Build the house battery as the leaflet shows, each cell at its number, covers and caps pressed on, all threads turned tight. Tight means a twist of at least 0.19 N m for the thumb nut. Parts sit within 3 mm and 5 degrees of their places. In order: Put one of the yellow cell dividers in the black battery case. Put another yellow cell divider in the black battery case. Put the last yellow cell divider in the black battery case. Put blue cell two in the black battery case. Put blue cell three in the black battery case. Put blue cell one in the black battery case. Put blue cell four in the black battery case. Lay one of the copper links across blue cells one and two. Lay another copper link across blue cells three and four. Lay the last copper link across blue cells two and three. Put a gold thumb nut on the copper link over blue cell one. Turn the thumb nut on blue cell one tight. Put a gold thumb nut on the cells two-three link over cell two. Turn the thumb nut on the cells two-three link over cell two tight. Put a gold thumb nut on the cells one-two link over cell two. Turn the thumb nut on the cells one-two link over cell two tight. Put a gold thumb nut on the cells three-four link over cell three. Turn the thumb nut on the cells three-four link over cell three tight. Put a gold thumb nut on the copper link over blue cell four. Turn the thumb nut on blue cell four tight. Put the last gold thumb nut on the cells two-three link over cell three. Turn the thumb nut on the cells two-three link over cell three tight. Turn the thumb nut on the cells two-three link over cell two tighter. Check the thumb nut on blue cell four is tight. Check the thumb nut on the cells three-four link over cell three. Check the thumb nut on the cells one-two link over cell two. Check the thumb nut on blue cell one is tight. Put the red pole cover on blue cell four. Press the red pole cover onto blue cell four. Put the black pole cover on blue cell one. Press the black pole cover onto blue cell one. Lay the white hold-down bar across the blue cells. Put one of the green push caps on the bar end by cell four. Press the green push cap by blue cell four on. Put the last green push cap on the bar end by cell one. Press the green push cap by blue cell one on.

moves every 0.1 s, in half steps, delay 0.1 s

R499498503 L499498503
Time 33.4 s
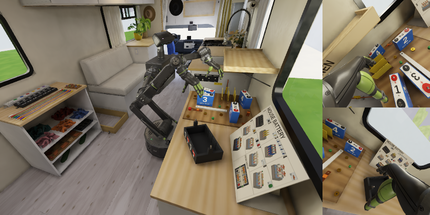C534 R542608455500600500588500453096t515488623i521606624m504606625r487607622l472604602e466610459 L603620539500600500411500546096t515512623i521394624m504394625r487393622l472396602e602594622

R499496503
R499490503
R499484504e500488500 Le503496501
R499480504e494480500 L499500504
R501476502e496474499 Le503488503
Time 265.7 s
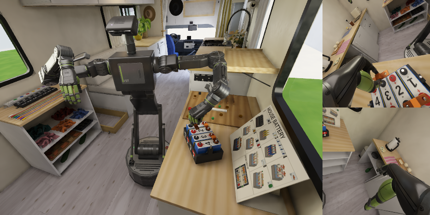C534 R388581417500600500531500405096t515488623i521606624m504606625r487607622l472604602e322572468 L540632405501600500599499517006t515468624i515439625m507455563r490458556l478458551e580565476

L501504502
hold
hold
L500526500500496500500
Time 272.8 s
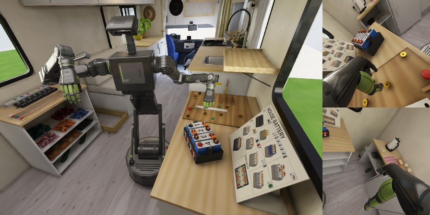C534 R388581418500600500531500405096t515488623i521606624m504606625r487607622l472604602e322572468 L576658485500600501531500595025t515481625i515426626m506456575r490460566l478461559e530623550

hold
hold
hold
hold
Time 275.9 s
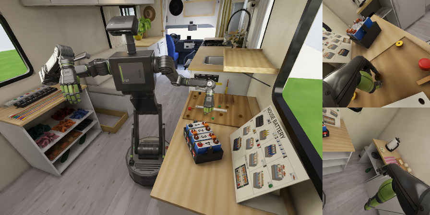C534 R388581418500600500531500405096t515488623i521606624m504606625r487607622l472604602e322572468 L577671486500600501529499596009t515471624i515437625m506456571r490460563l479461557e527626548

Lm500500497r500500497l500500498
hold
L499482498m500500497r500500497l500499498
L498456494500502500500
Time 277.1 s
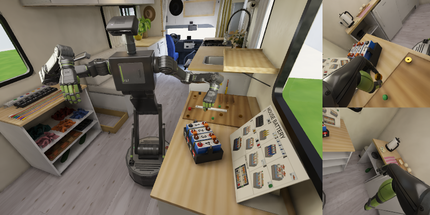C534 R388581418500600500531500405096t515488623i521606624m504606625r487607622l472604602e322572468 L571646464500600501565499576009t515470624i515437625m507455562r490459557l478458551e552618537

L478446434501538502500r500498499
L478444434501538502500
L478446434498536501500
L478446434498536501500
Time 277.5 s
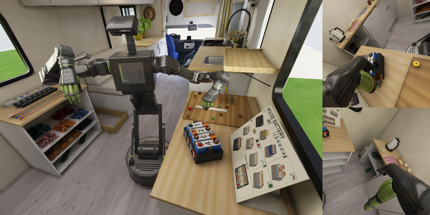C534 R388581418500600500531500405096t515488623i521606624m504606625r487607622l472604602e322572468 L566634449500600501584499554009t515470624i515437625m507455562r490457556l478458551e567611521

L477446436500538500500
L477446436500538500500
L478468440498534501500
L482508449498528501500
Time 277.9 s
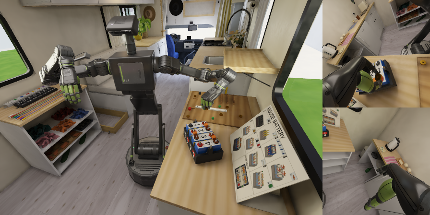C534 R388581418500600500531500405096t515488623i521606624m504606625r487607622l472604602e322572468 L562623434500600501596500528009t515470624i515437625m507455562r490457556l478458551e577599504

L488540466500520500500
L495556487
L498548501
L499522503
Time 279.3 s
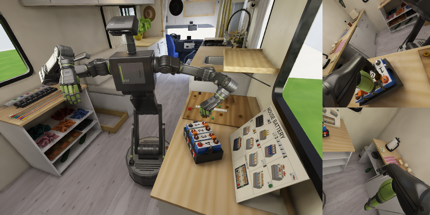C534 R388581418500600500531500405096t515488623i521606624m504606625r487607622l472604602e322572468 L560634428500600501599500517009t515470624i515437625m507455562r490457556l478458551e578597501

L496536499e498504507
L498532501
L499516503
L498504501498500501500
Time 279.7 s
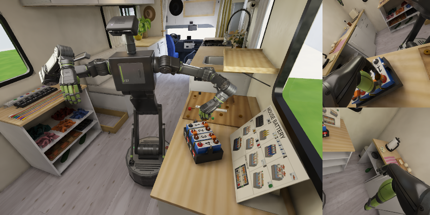C534 R388581418500600500531500405096t515488623i521606624m504606625r487607622l472604602e322572468 L560640428500600500599500517009t515470624i515437625m507455562r490457556l478458551e578598502

hold
hold
L499498503
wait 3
L499500503
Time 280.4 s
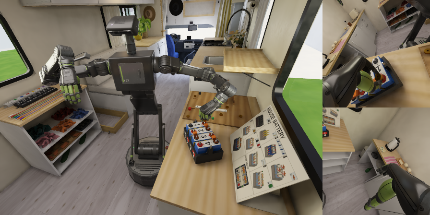C534 R388581418500600500531500405096t515488623i521606624m504606625r487607622l472604602e322572468 L560641428499600499599501517009t515470624i515437625m507455562r490457556l478458551e577598502

L498504501501498497500
L498508501
L498506501500500500500
L499506503
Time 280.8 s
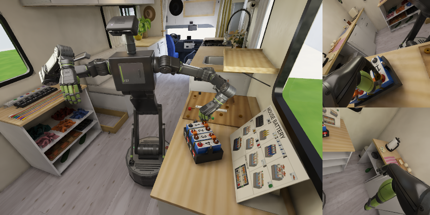C534 R388581418500600500531500405096t515488623i521606624m504606625r487607622l472604602e322572468 L560643428500600500598500518009t515470624i515437625m507455562r490457556l478458551e577598502

L499506503
L499504503
L499498503
hold
hold
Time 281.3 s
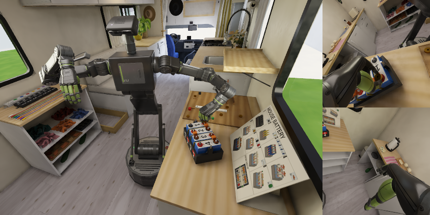C534 R388581418500600500531500405096t515488623i521606624m504606625r487607622l472604602e322572468 L559643428500600500598500518010t515471624i515437625m507455562r490457556l478458551e577599502

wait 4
Lt501495499i501504499m500500501r500500501l500500501
Lt500505500i500495500m500500502r500501502l500501502
Lm500500503r500501502
Li499497500r500501502l501501502
Lt501502500m500500502r500500502
Lt502500500m500501502l501500502
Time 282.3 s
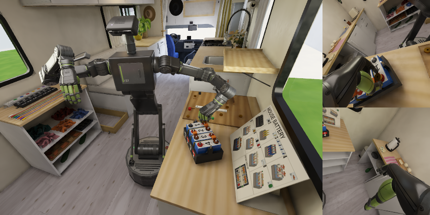C534 R388581418500600500531500405096t515488623i521606624m504606625r487607622l472604602e322572468 L560643429500600500598500518016t515475624i515433626m507455565r490458558l478460553e577599502

Lt502498500i500502500r500500502
Lt501493499i501507499m500500502
Lt500487498i502513498
Lt500485497i502515497l500500501
Lt497487497i502514496m500500501
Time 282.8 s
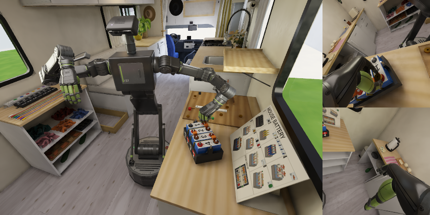C534 R388581418500600500531500405096t515488623i521606624m504606625r487607622l472604602e322572468 L560643428500600500598500518010t517471624i515437626m507456568r490458560l479460555e577599502

Lt497487497
Lt496486496i503514495
Li504514495r500500501
Lt496484496i505515495
Lt497483497i505515496m500500501
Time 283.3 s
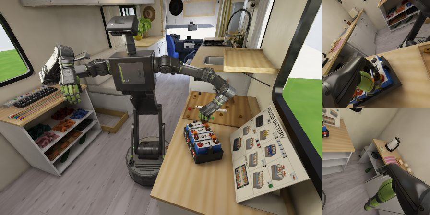C534 R388581418500600500531500405096t515488623i521606624m504606625r487607622l472604602e322572468 L560643429500600500598500518009t513470624i518437625m507456568r490458561l479460556e577599502

Lt498483497i503516496
Lt500482497i501516496
L498498501i499516495
Lt496497499i503502499
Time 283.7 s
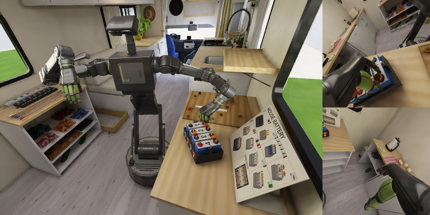C534 R388581418500600500531500405096t515488623i521606624m504606625r487607622l472604602e322572468 L560643429500600500598500518004t505467624i527441626m507456569r490458562l479460556e577599502

Lt495500500i504498500
L497498499t496502500
Lt501504500i498495500
Lt508507500i491493500
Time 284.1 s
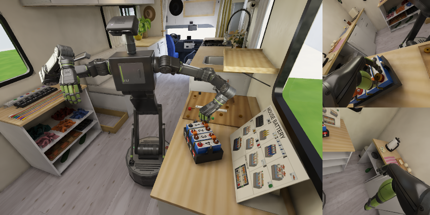C534 R388581418500600500531500405096t515488623i521606624m504606625r487607622l472604602e322572468 L560643428500600500598500518005t500468624i531440626m507456569r490458562l479460556e577599502

Lt514507500i486493500
Lt514505500i487495500
Lt509498499i493502499
Lt504490498i499510498
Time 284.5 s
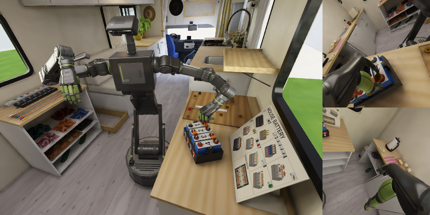C534 R388581418500600500531500405096t515488623i521606624m504606625r487607622l472604602e322572468 L560643428500600500598500518015t515474624i516433626m507456569r490458562l479460556e577599502

Lt501485497i502516497
Lt497486497i502515497
hold
Lt497486496i503514495
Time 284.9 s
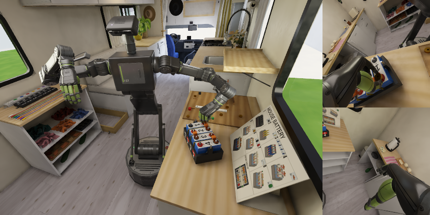C534 R388581418500600500531500405096t515488623i521606624m504606625r487607622l472604602e322572468 L560643428500600500598500518010t515471624i516437626m507456569r490458562l479460556e577599502

Lt498485496i504514495
Lt497484496i504515495
Lt498483496i504515495
Lt499483497i503515496
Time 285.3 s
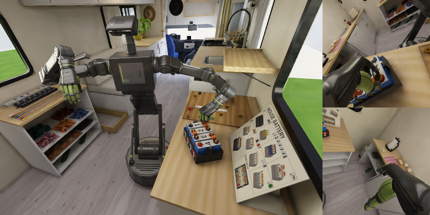C534 R388581418500600500531500405096t515488623i521606624m504606625r487607622l472604602e322572468 L559643428500600500598500518008t510470624i519438626m507456569r490458562l479460556e577599502

Lt501483497i502516496
hold
Lt497498500i502502500
Lt496501500i503499500
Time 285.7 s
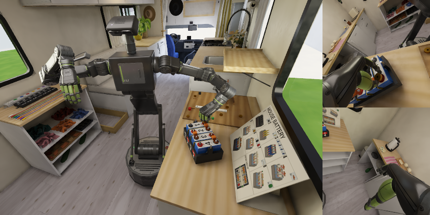C534 R388581418500600500531500405096t515488623i521606624m504606625r487607622l472604602e322572468 L560643428500600500598500518001t503465624i528442626m507456569r490458562l479460556e577599502

Lt495502500i503498500
Lt499504500i501496500
Lt505507500i494493500
Lt512507500i488492500
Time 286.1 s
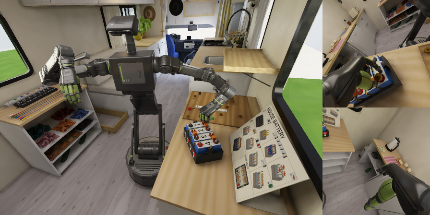C534 R388581418500600500531500405096t515488623i521606624m504606625r487607622l472604602e322572468 L560643428500600500598500518006t500468624i530439626m507456569r490458562l479460556e577599502

Lt515506500i486495500
Lt511501499i491500499
Lt506493498i497507498
Lt502486497i501514497
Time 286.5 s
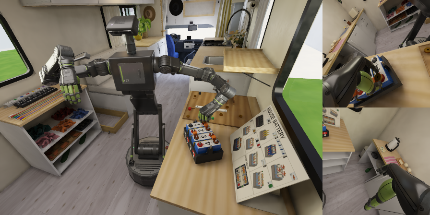C534 R388581418500600500531500405096t515488623i521606624m504606625r487607622l472604602e322572468 L560643428500600500598500518014t516474624i516434625m507456569r490458562l479460556e577599502

Lt501485497i502515497
Lt498487497
Lt497487497
Lt496487497i503514496
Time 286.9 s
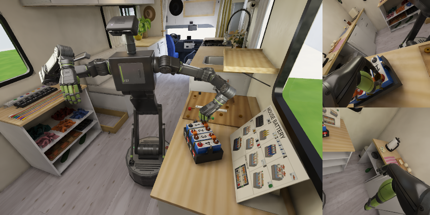C534 R388581418500600500531500405096t515488623i521606624m504606625r487607622l472604602e322572468 L560643428500600500598500518009t516470624i516437626m507456569r490458562l479460556e577599502

Lt496486496i504514495
Lt497485496i505515495
Lt498484497
Lt499483497i502515495
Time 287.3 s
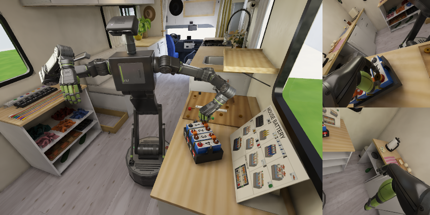C534 R388581418500600500531500405096t515488623i521606624m504606625r487607622l472604602e322572468 L559643428500600500598500518008t510470624i520438626m507456569r490458562l479460556e577599502

Li500515496
Lt502484497i499515496
Lt496499500i503501500
Lt495502500i504498500
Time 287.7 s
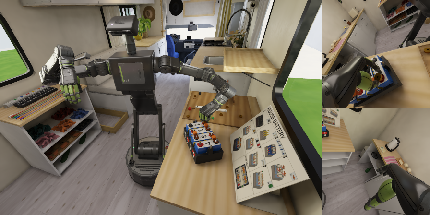C534 R388581418500600500531500405096t515488623i521606624m504606625r487607622l472604602e322572468 L560643429500600500598500518001t503465624i528442626m507456569r490458562l479460556e577599502

Lt497503500i503497500
Lt502506500i497494500
Lt509508500i490493500
Lt515507500i486494500
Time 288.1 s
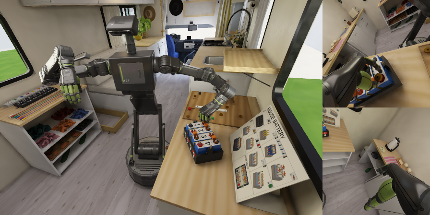C534 R388581418500600500531500405096t515488623i521606624m504606625r487607622l472604602e322572468 L560643428500600500598500518008t502470624i528437626m507456569r490458562l479460556e577599502

Lt513503500i489498500
Lt508496499i495504499
Lt503489498i500511498
Lt501485497i502515497
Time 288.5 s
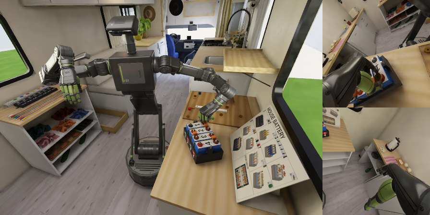C534 R388581418500600500531500405096t515488623i521606624m504606625r487607622l472604602e322572468 L560643428500600500598500518012t516472624i516435625m507456569r490458562l479460556e577599502

Lt498487497i502514497
Lt497487497i501514496
Lt497487496i502514495
Lt497486496i504514495
Lt497485496
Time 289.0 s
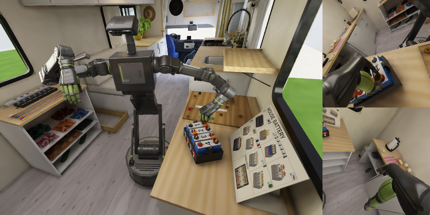C534 R388581418500600500531500405096t515488623i521606624m504606625r487607622l472604602e322572468 L559643429500600500598500518009t514471624i516437626m507456569r490458562l479460556e577599502

Lt497484497i504515496
Lt498483497i503516495
Lt499483497
Lt501483497i499516495
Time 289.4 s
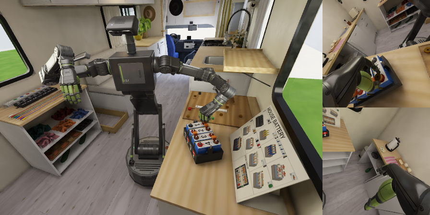C534 R388581418500600500531500405096t515488623i521606624m504606625r487607622l472604602e322572468 L560643428500600500598500518005t507468624i525440626m507456569r490458562l479460556e577599502

Lt496497500i502502500
Lt495501500i504500500
Lt496502500i504499500
Lt500504500i500496500
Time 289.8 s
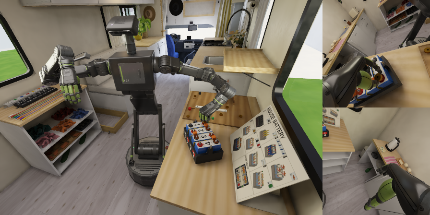C534 R388581418500600500531500405096t515488623i521606624m504606625r487607622l472604602e322572468 L560643428500600500598500518003t502466624i529441626m507456569r490458562l479460556e577599502

Lt506507500i493493500
Lt513508500i487493500
Lt514506500i486495500
Lt510500499i491501499
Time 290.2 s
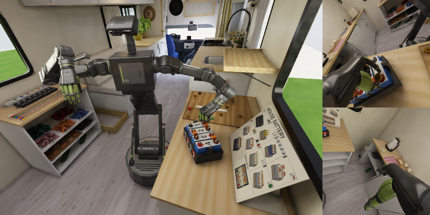C534 R388581418500600500531500405096t515488623i521606624m504606625r487607622l472604602e322572468 L560643428500600500598500518014t510474625i521434626m507456569r490458562l479460556e577599502

Lt504491498i497508498
Lt502485497i502515497
Lt498486497i503515497
hold
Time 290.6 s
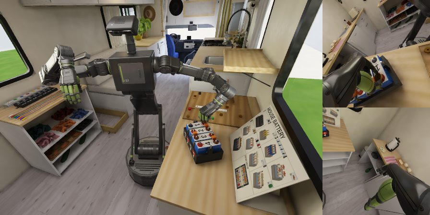C534 R388581418500600500531500405096t515488623i521606624m504606625r487607622l472604602e322572468 L560643428500600500598500518010t516471624i515436625m507456569r490458562l479460556e577599502

Lt497487497i502514496
Lt497486496i503514495
Lt497485496i504515495
Lt497484496i504515495
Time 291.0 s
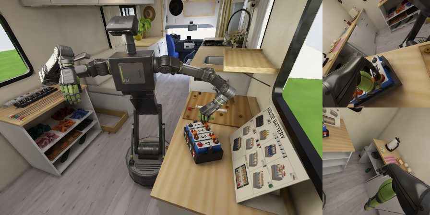C534 R388581418500600500531500405096t515488623i521606624m504606625r487607622l472604602e322572468 L559643428500600500598500518009t513470624i518437626m507456569r490458562l479460556e577599502

Lt498483497
Lt499483497i501516495
Lt501483497
Lt496496500i504504500
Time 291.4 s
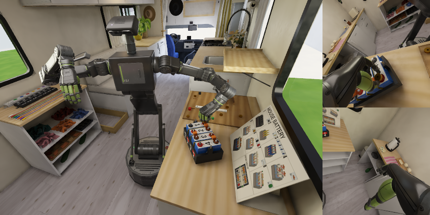C534 R388581418500600500531500405096t515488623i521606624m504606625r487607622l472604602e322572468 L560643428500600500598500518006t507468624i524439626m507456569r490458562l479460556e577599502

Lt496499500i504502500
Lt495501500i505500500
Lt498503499i502498499
Lt503506499i496494499
